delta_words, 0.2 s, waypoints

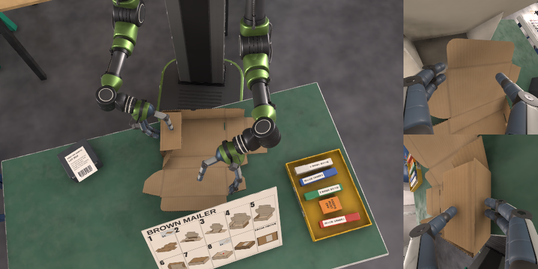R -202 1336 546, 57 74 -35, -81 58 -10, 50, tips 0 -34 145, 12 33 147, -12 33 147. L -4 1226 314, -40 68 -62, -92 -29 28, 92, tips 0 56 146, 12 -54 147, -12 -54 146. Base. Camera 2210, -4 93 37, 100 4 0

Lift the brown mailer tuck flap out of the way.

R down 1 close 1t500501500i500499500m500500500 L right 1 down 28 near 37 tipnear 1 ccw 1 open 1t500500500i500500500m500500500 B500500500
